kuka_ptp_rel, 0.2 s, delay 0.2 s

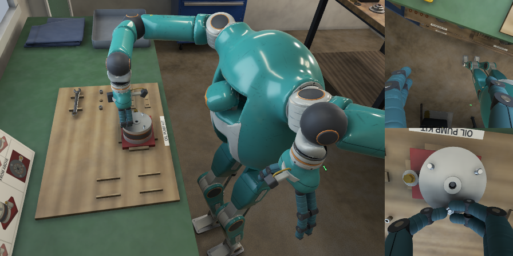R joints 80 56 -59 110 86 -95 -15, 435 -154 89, 0 0 -100, 10 100 0, 2, tips 0 -11 129, 12 8 131, -12 8 131. L joints 95 129 -61 134 -57 96 -59, 233 399 265, 1 0 -100, 0 -100 0, 126, tips 0 75 145, 12 -74 147, -12 -74 147. Torso joints 471. Base. Camera 602 619 822, -36 -62 -69, -90 43 7

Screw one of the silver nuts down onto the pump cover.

R: PTP_REL {A1 -0.64, A2 -0.34, A3 0.90, A4 0.06, A5 -0.37, A6 -0.61, A7 23.18}
R: GRIP(0.0)
